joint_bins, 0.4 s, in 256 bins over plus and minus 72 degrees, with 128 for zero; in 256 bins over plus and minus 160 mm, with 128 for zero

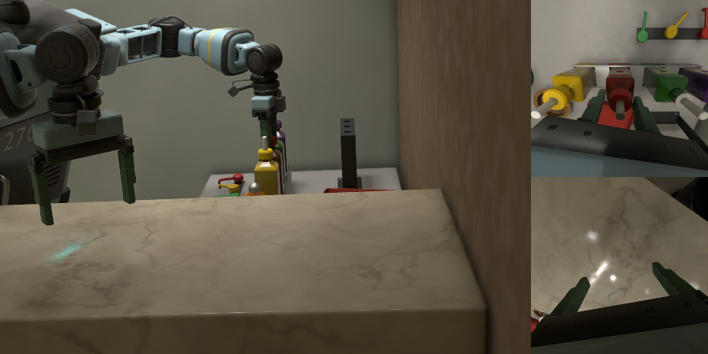R joints 123 54 -88 75 -86 103 -128, 551 -420 358, 0 1 -100, -50 -86 0, 110. L joints 90 91 -78 105 88 -81 -159, 373 544 189, 0 0 -100, -12 99 0, 48. Torso joints 451. Base. Camera 1243 -1279 705, -42 86 -29, 91 42 -7

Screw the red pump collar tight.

128 128 128 128 128 128 128 255 128 128 128 128 128 128 138 110 128 128 128 128
